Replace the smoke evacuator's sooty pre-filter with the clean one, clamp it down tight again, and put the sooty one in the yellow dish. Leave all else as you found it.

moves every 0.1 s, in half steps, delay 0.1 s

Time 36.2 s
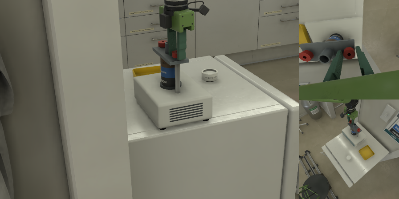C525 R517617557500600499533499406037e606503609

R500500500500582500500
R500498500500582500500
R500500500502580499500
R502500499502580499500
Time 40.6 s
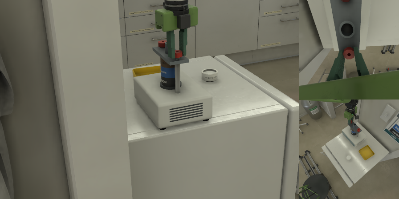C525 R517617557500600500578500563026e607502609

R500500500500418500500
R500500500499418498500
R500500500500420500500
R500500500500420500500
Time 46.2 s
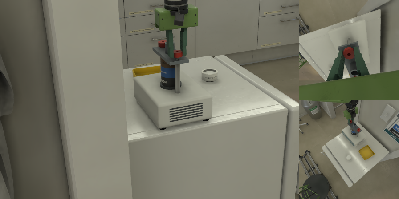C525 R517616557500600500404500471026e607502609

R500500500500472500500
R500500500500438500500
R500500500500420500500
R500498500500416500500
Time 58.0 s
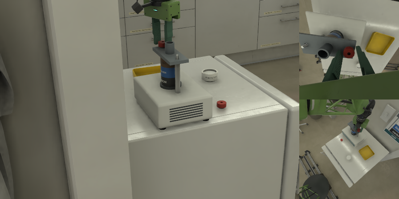C525 R508617584500600500434500575039e601500624

hold
R500498500500500500479
hold
hold
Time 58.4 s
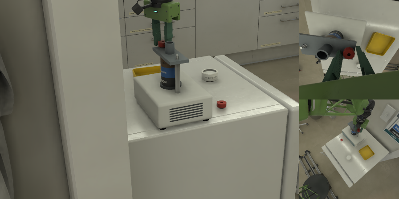C525 R507617584500600500434500575030e601500624

hold
hold
hold
hold
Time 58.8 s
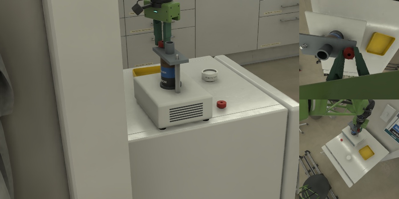C525 R508618584500600500434500575026e601500624

hold
R500500500500466500500
R500500500500432500500
R501500502500418500500
R501500502500418500500
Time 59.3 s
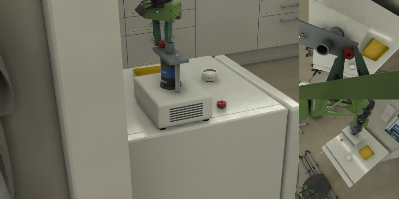C525 R508618584500600500414500551026e601500624

R501500502500420500500
R500500500500418500500
R500500500500418500500
R500500500500418500500
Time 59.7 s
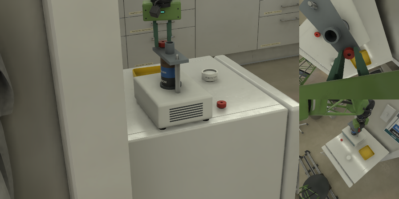C525 R508618584500600500400500493026e601500624

R501500502500418500500
R501500502500418500500
R501500502500418500500
R500500500500418500500
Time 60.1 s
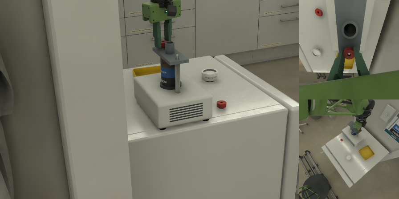C525 R508617584500600500427500431026e601500624

R500500500500418500500
R500500500500418500500
R500500500500418500500
R500500500500418500500
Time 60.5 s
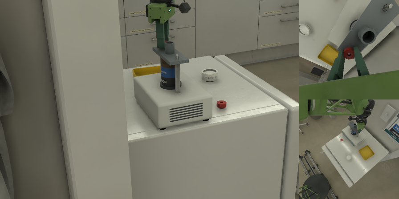C525 R508617584500600500472500404026e601500624

R500500500500418500500
R500500500500418500500
R500500500500418500500
R500500500500418500500
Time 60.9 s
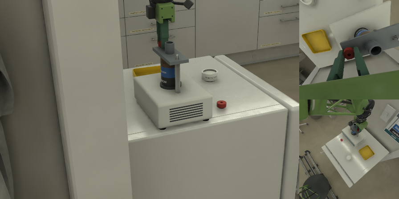C525 R508617584500600500532500405026e602500624

R500500500500418500500
R500500500500420500500
R500500500500420500500
R500500500500418500500
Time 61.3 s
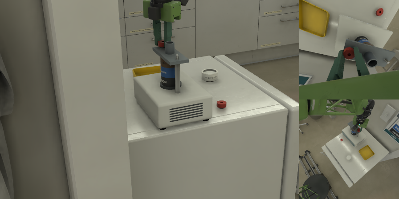C525 R508617584500600500584500446026e602500624

R500500500500418500500
R500500500500418500500
R500500500500418500500
R500500500500418500500
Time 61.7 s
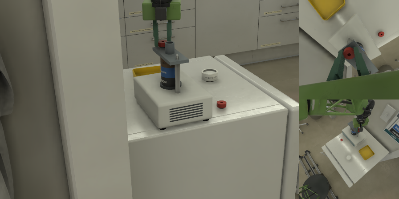C525 R508617584500600500600500496026e602500624

R500500500500418500500
R500500500500418500500
R500500500500418500500
R500500500500418500500
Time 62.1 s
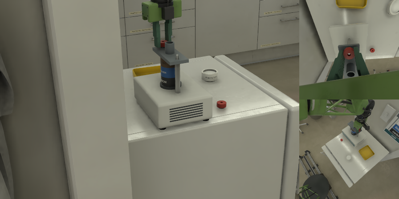C525 R508617584500600500580500560026e602500624

R500500500500418500500
R500500500500418500500
R500500500500418500500
R500500500500418500500
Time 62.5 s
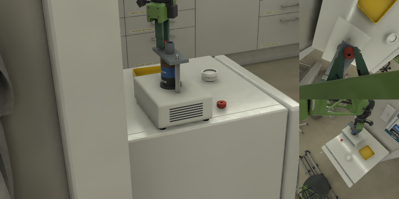C525 R508617584500600500538500592026e602500624

R500500500500418500500
R500500500500428500500
R500500500500458500500
hold
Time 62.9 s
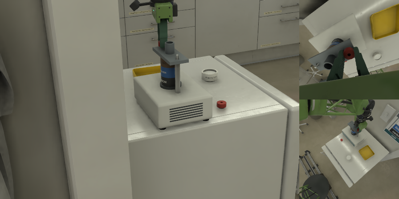C525 R508617584500600500483500599026e602500624

hold
R501500502500500500510
hold
hold
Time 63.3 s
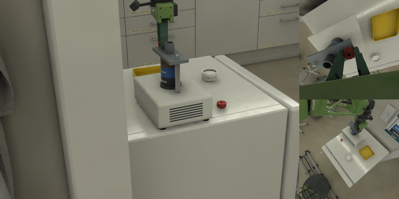C525 R508617584500600500482500598033e602500624

hold
R499500498500502500500
R500500500500524500500
R500500500500556500500
R500498500500576500500
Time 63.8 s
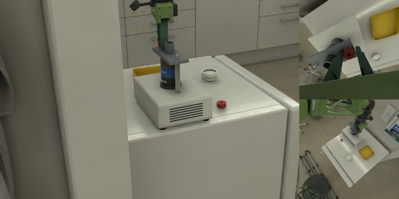C525 R508617584500600500489500599037e602500624

R500500500500582500500
R500500500500582500500
R500500500500580500500
R500500500500580500500
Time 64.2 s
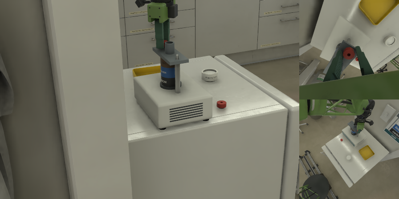C525 R508617584500600500546500589037e602499624

R500500500500582500500
R500500500499582498500
R500500500499582498500
R500500500500582500500
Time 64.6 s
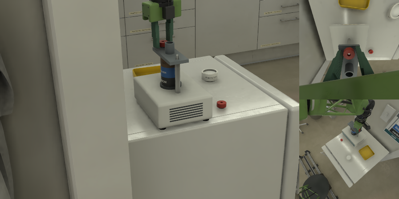C525 R508617584500600500588500547037e602500624

R500500500500580500500
R500500500500580500500
R500502500502582499500
R500500500500582500500
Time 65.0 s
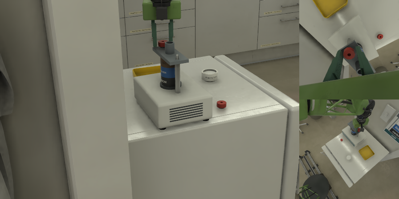C525 R508617584500600499599500489037e602500624

R500500500500580500500
R500500500500580500500
R499500498500582500500
R500498500500582500500
